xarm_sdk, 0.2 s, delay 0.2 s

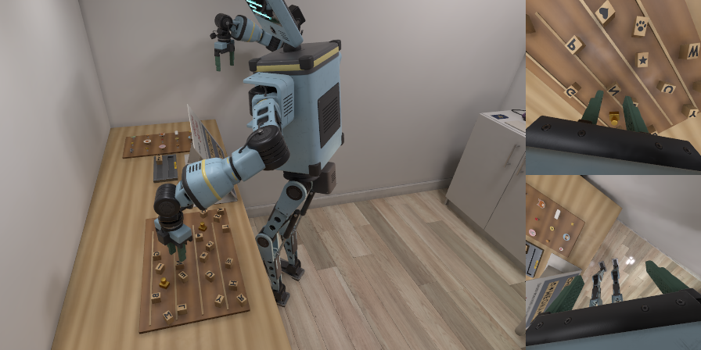R 480 -185 358, 0 0 -100, 0 -100 0, 110. L 43 731 72, 0 0 -100, -99 16 0, 36. Base. Camera -521 1237 849, 39 -73 -56, -87 -49 2
right.set_servo_cartesian([480.4, -184.8, 357.6, -179.9, -0.1, 0.1])
right.set_gripper_position(850)
left.set_servo_cartesian([42.8, 730.6, 71.9, 179.8, 0.0, -99.0])
left.set_gripper_position(279)
base.move(0.0, 0.0, 0.0)

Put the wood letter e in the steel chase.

right.set_servo_cartesian([480.4, -184.6, 356.7, -179.9, 0.0, 0.1])
left.set_servo_cartesian([3.0, 762.3, 57.6, 179.4, 0.0, -103.1])
base.move(-0.1, 0.0, 0.0)
